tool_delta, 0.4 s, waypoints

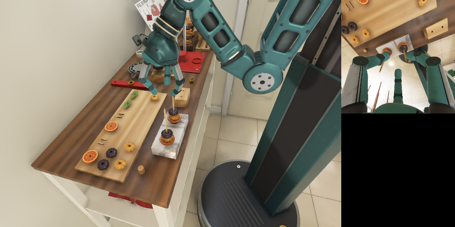R -39 325 458, -1 100 0, 94 1 34, 46, tips 0 -32 152, 27 16 152, -27 16 152. Base. Camera 1356, -5 69 73, 100 7 0

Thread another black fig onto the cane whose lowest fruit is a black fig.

R485417525499499491501t500499501i500500500m499500500 B500500500
